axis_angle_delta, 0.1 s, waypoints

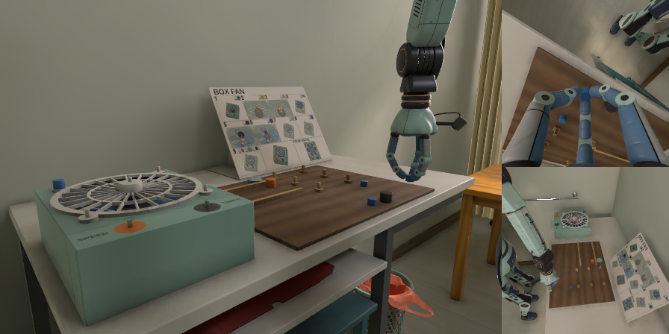R 345 -246 62, -1 0 -100, -4 100 1, 14, tips 0 -15 146, 14 8 146, -13 7 146. Base. Camera -21 526 255, 76 -62 -22, -63 -77 -2

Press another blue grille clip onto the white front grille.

position: 0.0 0.0 1.0; rotation: 0.19 -0.40 0.90 0.6; gripper: 0.0; thumb: 0.0 0.4 -0.1; index: -0.5 -0.3 -0.2; middle: 0.5 -0.3 -0.3
base: -0.1 -0.1 0.0
